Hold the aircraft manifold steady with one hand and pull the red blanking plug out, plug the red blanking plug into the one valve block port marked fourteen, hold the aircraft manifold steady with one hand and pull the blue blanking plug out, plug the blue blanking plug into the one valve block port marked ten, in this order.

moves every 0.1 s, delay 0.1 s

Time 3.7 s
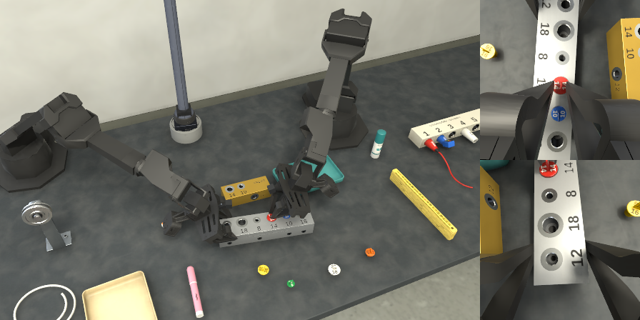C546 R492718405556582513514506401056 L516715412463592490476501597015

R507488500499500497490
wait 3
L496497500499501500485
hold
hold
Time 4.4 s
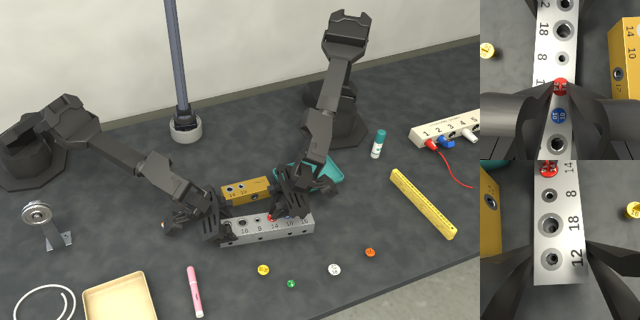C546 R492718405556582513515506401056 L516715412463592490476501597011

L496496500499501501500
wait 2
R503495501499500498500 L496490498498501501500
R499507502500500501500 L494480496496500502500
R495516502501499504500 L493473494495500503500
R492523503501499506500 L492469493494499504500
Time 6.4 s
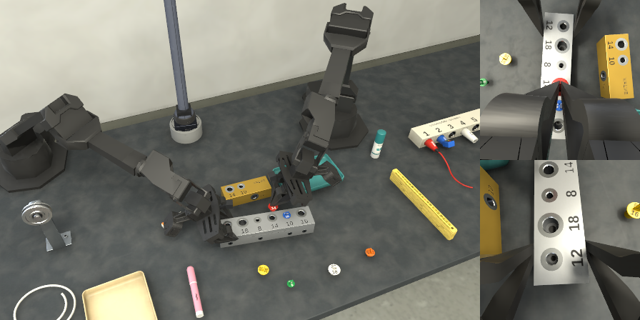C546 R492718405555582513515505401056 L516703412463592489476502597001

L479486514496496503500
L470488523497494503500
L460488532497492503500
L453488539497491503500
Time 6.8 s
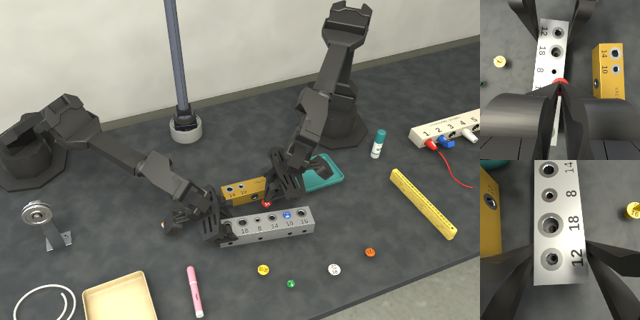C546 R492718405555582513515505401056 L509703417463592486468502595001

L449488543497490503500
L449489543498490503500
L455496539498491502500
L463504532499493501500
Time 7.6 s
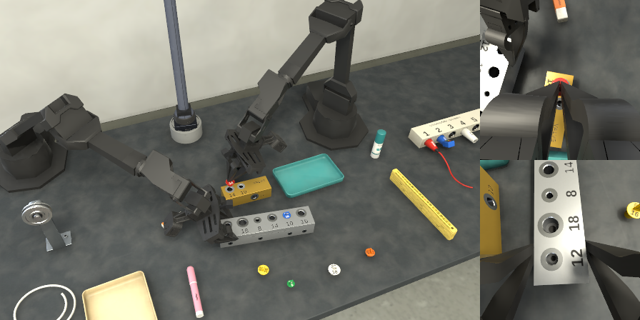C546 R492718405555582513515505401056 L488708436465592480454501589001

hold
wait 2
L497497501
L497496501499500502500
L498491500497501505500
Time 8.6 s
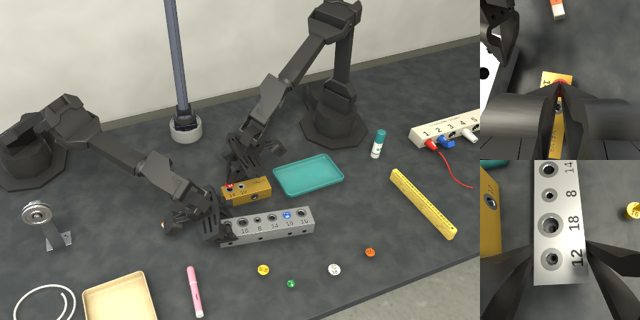C546 R492718405555582513515505401056 L488710437459589479457502590001

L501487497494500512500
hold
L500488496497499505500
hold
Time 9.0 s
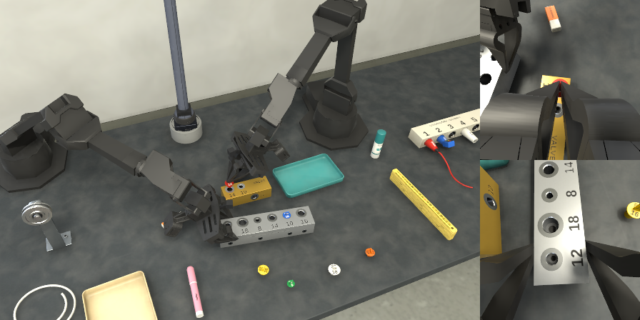C546 R492718405555582513515505401056 L488709437450583476458501591001

hold
L500495497498499502500
L501502498499499501500
L501505498
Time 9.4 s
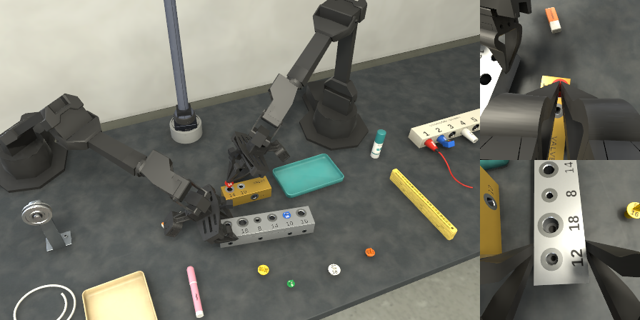C546 R492718405555582513515505401056 L488709437450583476458502591001

L501506499500499500500
L500505498
L500503498
L500502498
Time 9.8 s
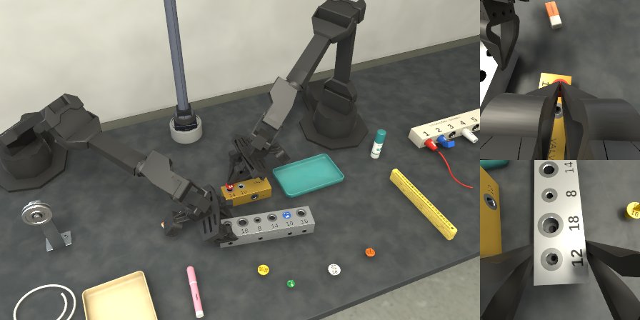C546 R492718405555582513515505401056 L488712438450583476458501591001

L500501498
hold
hold
hold
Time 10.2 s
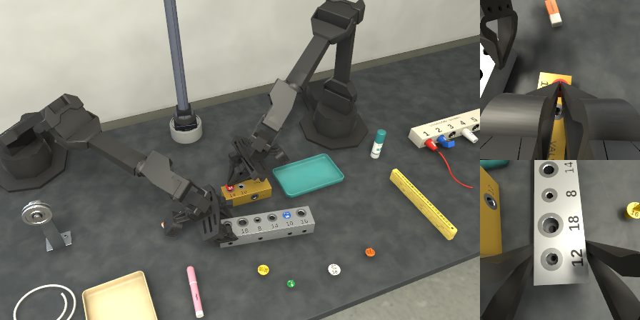C546 R492718405555582513515505401056 L488713438450583476458501591001

L502504499500500499500
L504511501501500498500
L506518503502500497500
L508523506503501496500
L510525508504501495500
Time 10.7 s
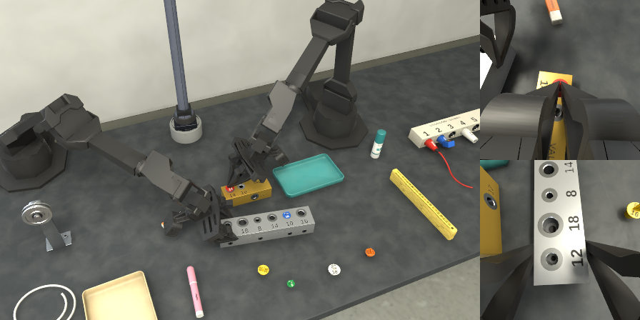C546 R492718405555582513515505401056 L488715438450583476458501591001

L512527509505501494500
L512524510
L511522509505501495500
L506511504502501498500
L501499500500500500500
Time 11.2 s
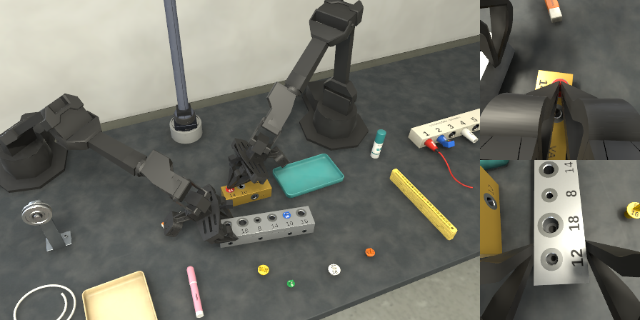C546 R492718405555582513515505401056 L488716438450584476458501591001

L498491496498499502500
L495485494497499503500
L495484493496499504500
hold
hold
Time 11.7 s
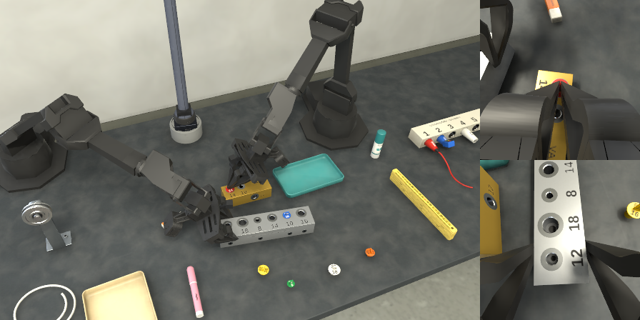C546 R492718405555582513515505401056 L488715437450583476458501591001

hold
hold
L496485495497500503513
hold
hold
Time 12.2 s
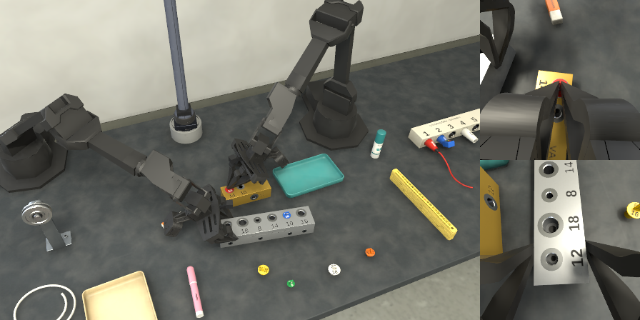C546 R492718405555582513515505401056 L488715437450583475458501591011

hold
L496484495
L495479495
L495471494
L498459492
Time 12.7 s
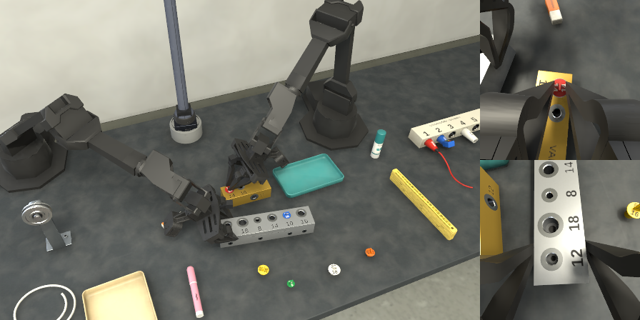C546 R492718405555582513515505401056 L488715437450583476458501591014

L504451489
L519454480497502501500
L536463470498505497500
L551477461499507494500
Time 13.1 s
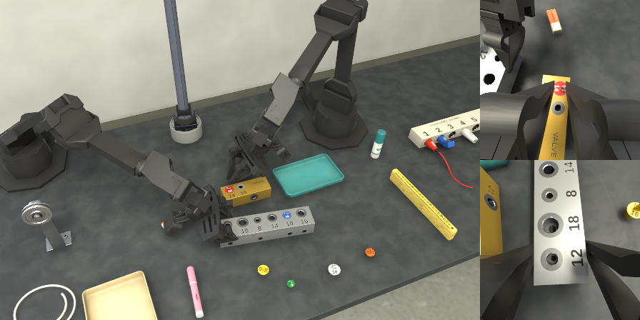C546 R492718405555582513515505401056 L491706436450583477460501592014

L559486457500508492500
L561489457501508492500
L560491459501508492500
L555492462501508492500
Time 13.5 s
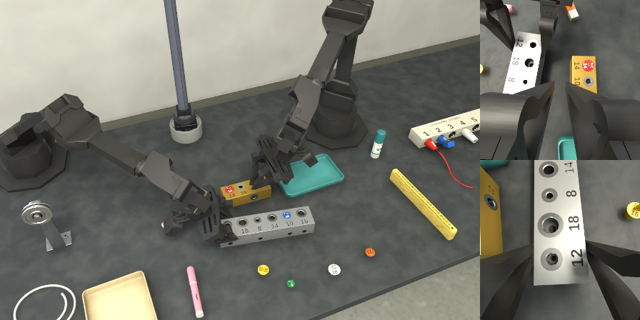C546 R492718405555582513515505401056 L509703424456588483469503595014

L548493466501508493500
L535500475
L523507484500503498500
L512509491
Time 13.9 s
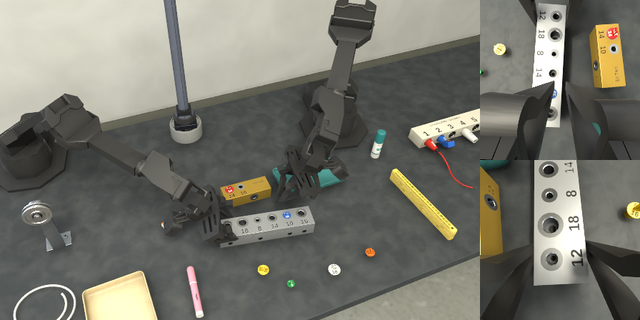C546 R492718405555582513515505401056 L524704416462592489477502597014

L505506494
hold
L501500497
hold
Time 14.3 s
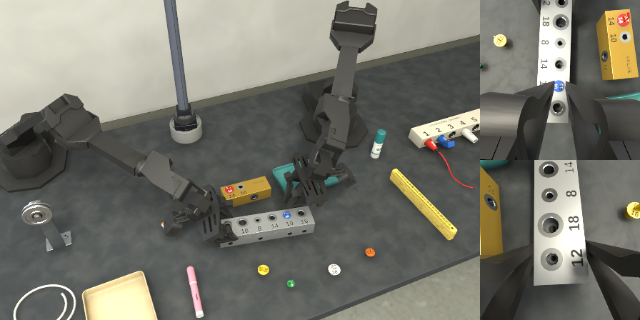C546 R492718405555582513515505401056 L526707415462592490478502597014

hold
L500500499500499500500
L499504499500499499500
L499509499500499498500
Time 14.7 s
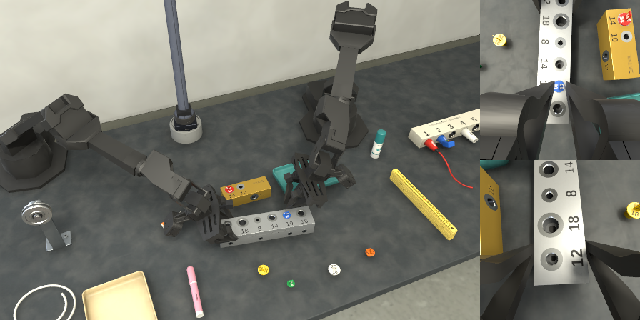C546 R492718405555582513515505401056 L526708415462592490477502597014

L499512499500499498500
L499513499
L499512499
L498509499
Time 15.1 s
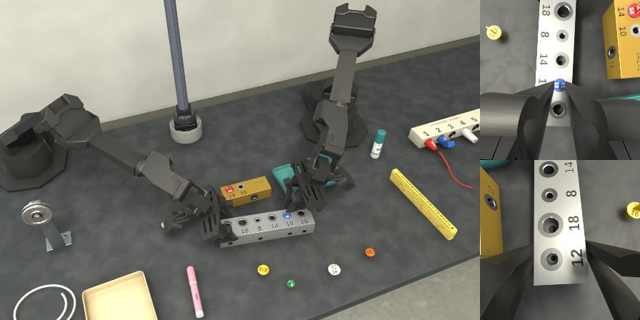C546 R492718405555582513515505401056 L526712414465593490476501597014

L498506499
L498503499
hold
hold
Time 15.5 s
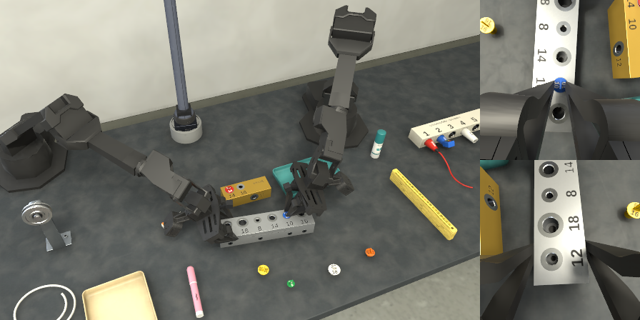C546 R492718405555582513515505401056 L526715414465593490476501597014

hold
L498497499499500501486
hold
hold
hold
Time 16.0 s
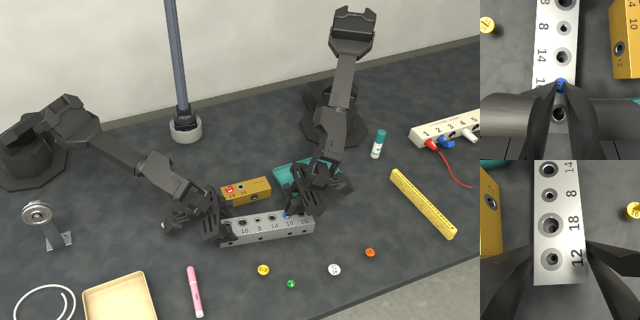C546 R492718405555582513515505401056 L526715414465593490476501597002

L497492497498500501500
L496483494496500501500
L494477491494500502500
L493473490493500503500
L492470488
L492467487492499504500
L491464486491499505500
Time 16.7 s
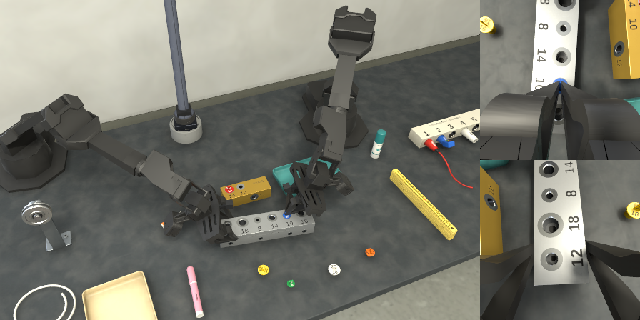C546 R492718405555582513515505401056 L526715414465593491476501597001

L490462485490499505500
L491457487491499505500
L494451492494500503500
L496454496496500501500
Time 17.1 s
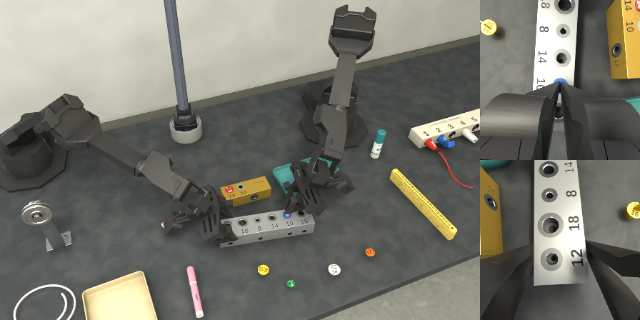C546 R492718405555582513515506401056 L526711413464592488475503597001

L499468501
hold
hold
hold
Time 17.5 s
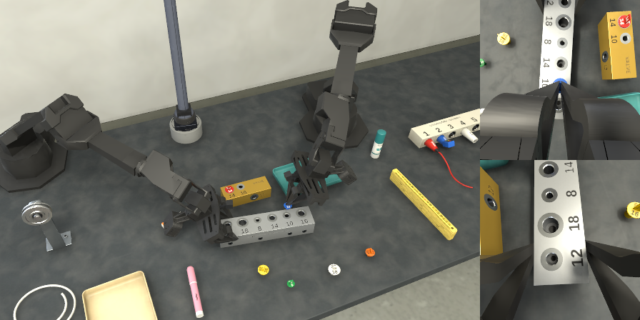C546 R492718405555582513515506401056 L526705414465593490476501597001

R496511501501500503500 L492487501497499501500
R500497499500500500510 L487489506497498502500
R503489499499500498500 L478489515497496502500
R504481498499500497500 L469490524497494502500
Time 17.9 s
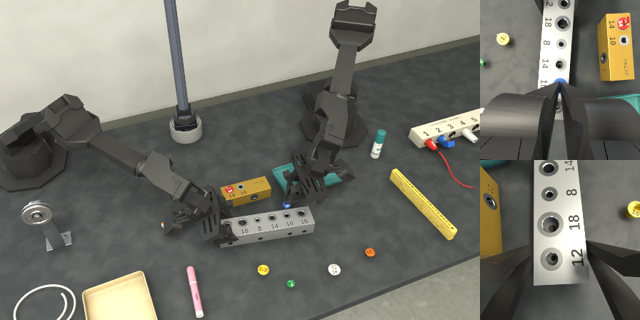C546 R492720405554583514515506401066 L524705416465593489473501596001

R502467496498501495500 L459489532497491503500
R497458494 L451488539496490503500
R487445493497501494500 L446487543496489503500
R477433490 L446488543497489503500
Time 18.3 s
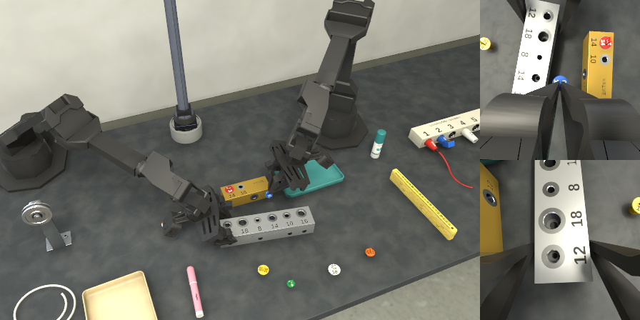C546 R490717405554583514515507401066 L511705427465593485461501592001

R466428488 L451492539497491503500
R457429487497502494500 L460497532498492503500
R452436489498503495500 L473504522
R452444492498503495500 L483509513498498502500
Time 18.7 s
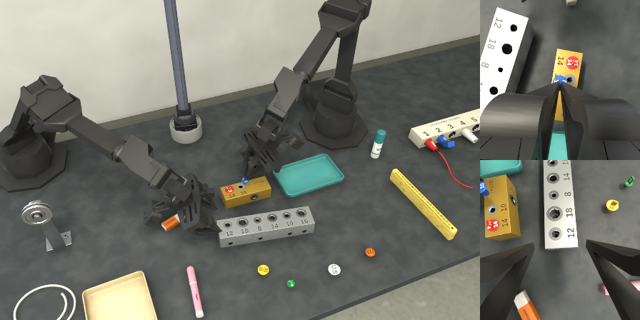C546 R479702402556582513514505401066 L498706438466592481452500588001

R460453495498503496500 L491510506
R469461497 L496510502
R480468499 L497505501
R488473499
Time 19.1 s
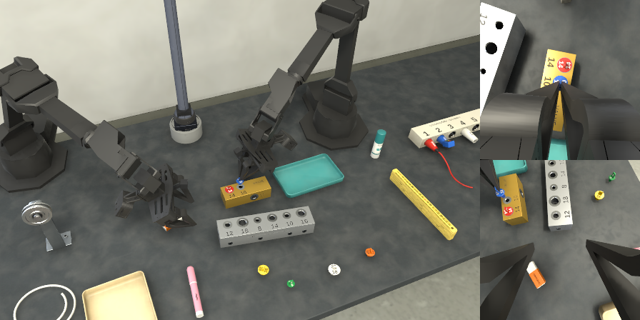C546 R467695401556582511512505401066 L496710439466592480451501587001

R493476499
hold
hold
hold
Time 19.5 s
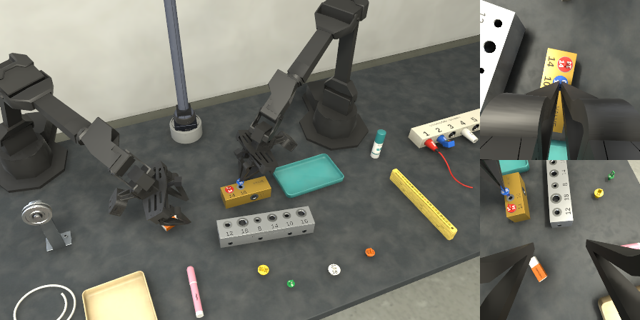C546 R466694401556582511512506401066 L496710439466592480451501587001

L496498501500501500500
L496499501500500499500
L497502502
L497503502500500499500
L497503502
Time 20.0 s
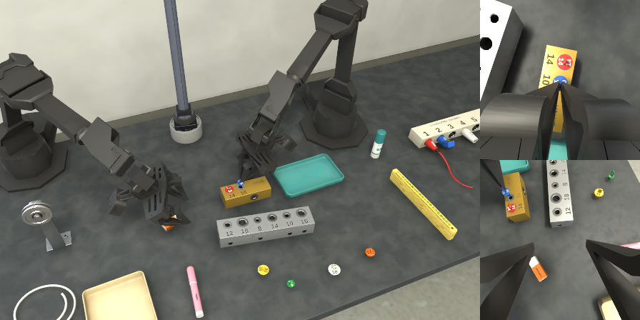C546 R466694401556582512512506401066 L496711440467593481451501587001

L497503501499501500500
L497502501
L497501501
hold
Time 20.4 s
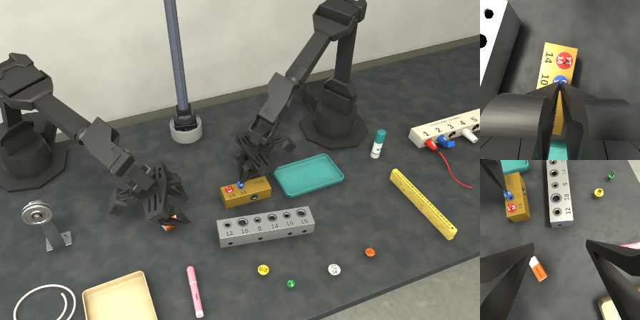C546 R466694401556582512512506401066 L496713440468593481451501587001

hold
hold
L500504502500501500500
L502509503501501499500
L504515505502501498500
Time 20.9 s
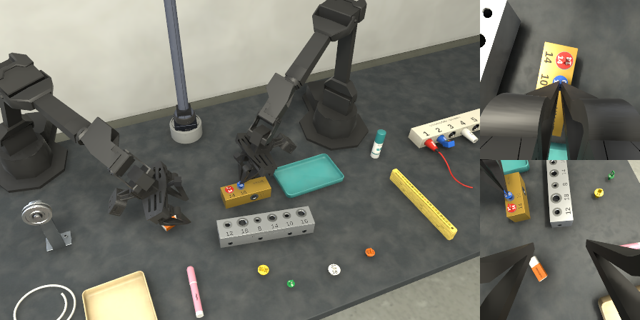C546 R466694401556582512512506401066 L496714440468593481452501588001

L507520507504500496500
L509522508505500495500
L510524510
L510521510505501495500
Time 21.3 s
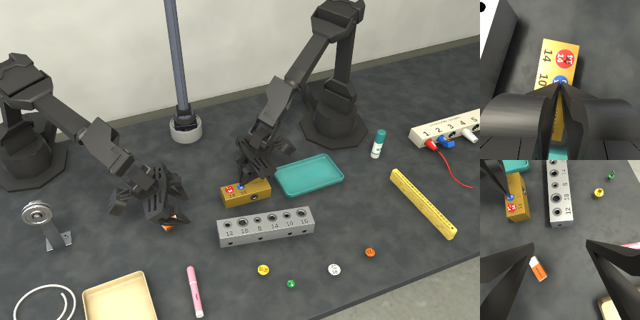C546 R466694401556582512512506401066 L496716440468593481452501587001

L510519509
L506509504502500497500
L501499499500499500500
L498492497498499502500
L496487495497499503500
L495486494497499504500
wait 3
L496486494497500503513
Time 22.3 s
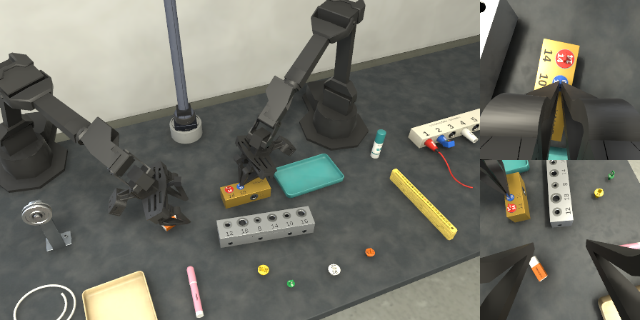C546 R466694401556582512512506401066 L496716440468593481451501587001

hold
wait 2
L496485494
L496480495
L497473495497499503526
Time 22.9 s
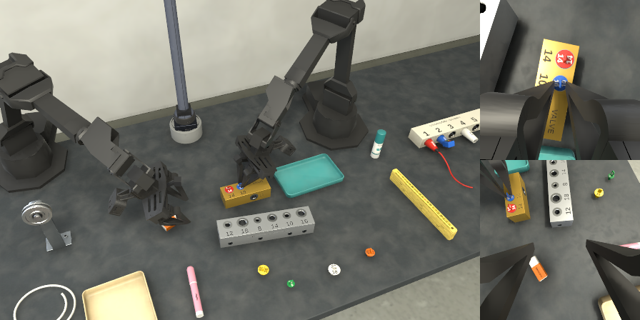C546 R466694401556582512512506401066 L496715440468593481451501587014

L499459497
L503448500
L515442511497499503500
L528443522498499502500
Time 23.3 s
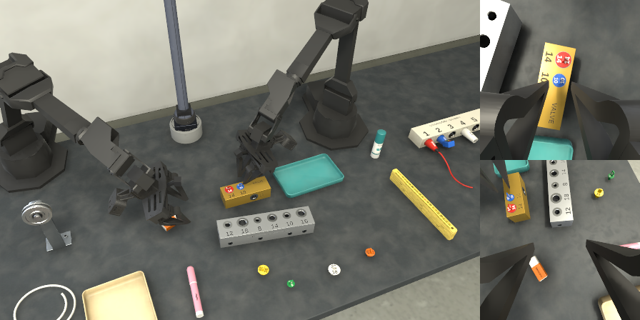C546 R466694401556582512512506401066 L497707441468593481451501587037

L536448529
L539456531
L533464527
L525471521
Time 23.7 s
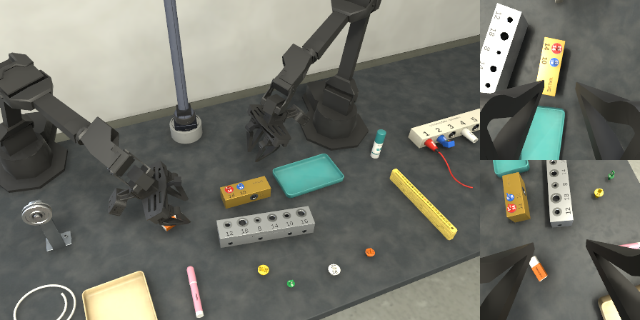C546 R466694401556582512512506401066 L507693451467592481451501587040

L518479514
L512484508
hold
hold
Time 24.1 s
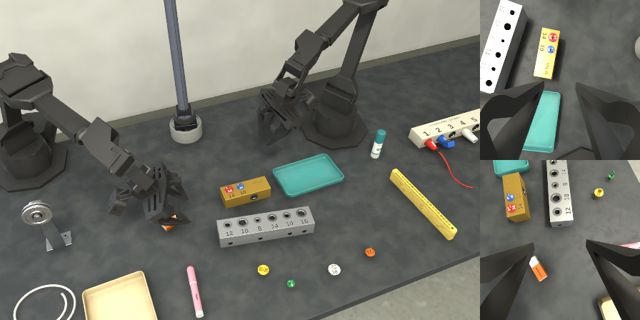C546 R466694401556582512512506401066 L512688456467592481451501587040

hold
hold
hold
hold
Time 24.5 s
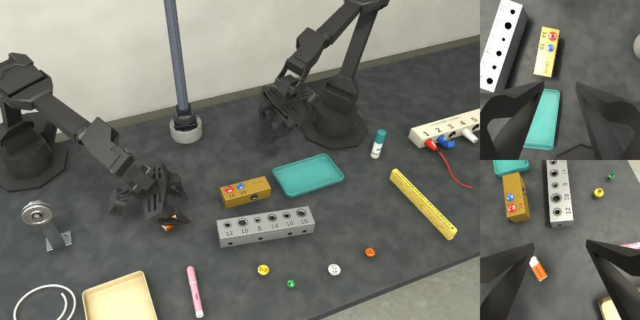C546 R466694401556582512512506401066 L513687456467592481451501587040

hold
hold
hold
hold
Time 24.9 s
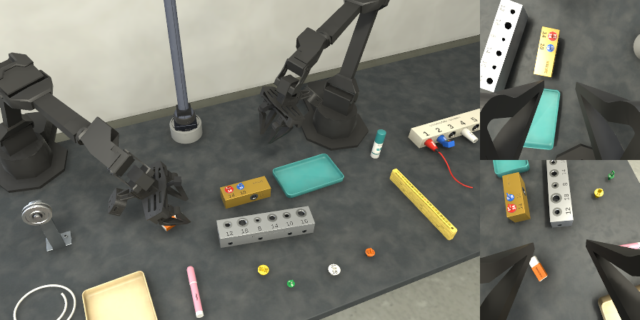C546 R466694401556582512512506401066 L513687456467592481451501587040

done
